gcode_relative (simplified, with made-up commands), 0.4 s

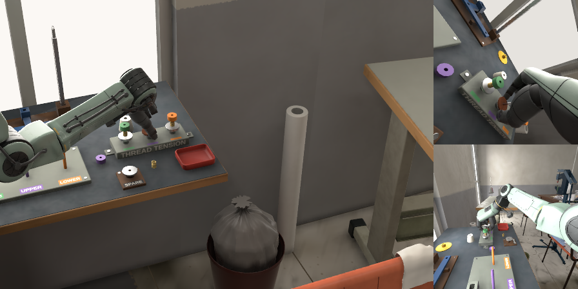R 575 -305 831, 22 -31 -93, 85 53 3, 17, tips 19 30 148, 20 81 150, 8 52 82, -13 48 73. Camera -969 -651 1916, 81 9 -58, 12 -99 1

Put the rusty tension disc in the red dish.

G91 G1 X0.2 Y-0.3 Z12.1 A0.0 B0.0 C0.0 S2.5
M100 (middle) 0.1 0.0 -3.2
M100 (ring) 0.0 1.2 -3.1
